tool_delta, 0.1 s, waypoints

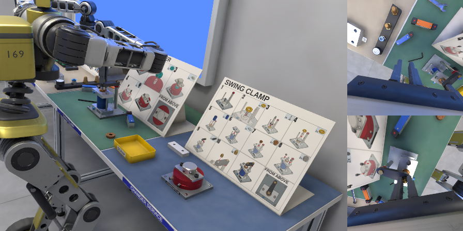R -244 415 1259, 0 100 0, -39 0 -92, 12. L -362 369 1452, -1 100 0, 83 1 -56, 19. Base. Camera 567, 5 40 92, 99 -12 0

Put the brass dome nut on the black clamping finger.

R500500500500500500510 L501500500500500499500 B500500500
